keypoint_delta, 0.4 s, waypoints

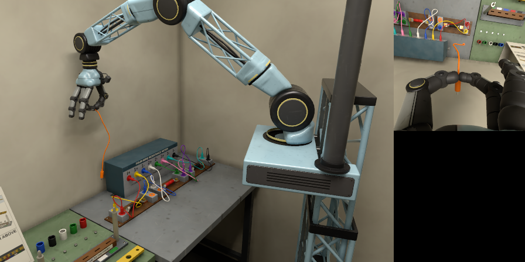R -441 350 1315, 0 100 0, -49 0 -87, 0, tips 0 -13 159, 30 96 176, 0 7 161, -30 95 176. Base. Camera 832, 0 32 95, 100 -1 0

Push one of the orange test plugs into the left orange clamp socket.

R500500500502500504498500496t500522484i500501500m500466472r500500500 B500500500
